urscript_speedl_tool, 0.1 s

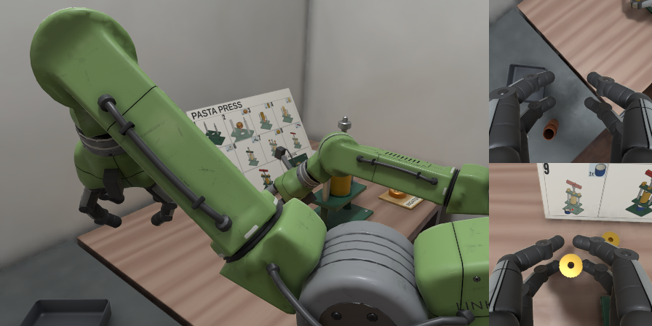R 53 463 846, -53 70 47, 66 0 75, 9, tips 19 -14 144, 18 11 143, -18 21 146, -18 -20 146. L -148 262 472, -5 86 51, 100 0 9, 38, tips 18 27 147, 18 -27 146, -18 -27 146, -18 27 146. Base. Camera 522, 0 39 92, 100 0 0

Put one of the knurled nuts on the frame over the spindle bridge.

speedl(in_tool([0.032, 0.004, -0.026, 0.00, 0.00, 0.00]), a=5) # right
rq_move(237) # right
set_thumb([0.000, 0.000, 0.000]) # right
set_index([0.000, 0.000, 0.000]) # right
set_middle([0.000, 0.000, 0.000]) # right
set_ring([0.000, 0.000, 0.000]) # right
speedl(in_tool([0.000, 0.000, 0.000, 0.00, 0.00, 0.00]), a=5) # left
rq_move(177) # left
set_thumb([0.000, 0.000, 0.000]) # left
set_index([0.000, 0.000, 0.000]) # left
set_middle([0.000, 0.000, 0.000]) # left
set_ring([0.000, 0.000, 0.000]) # left
set_base([0.000, 0.000, 0.00])
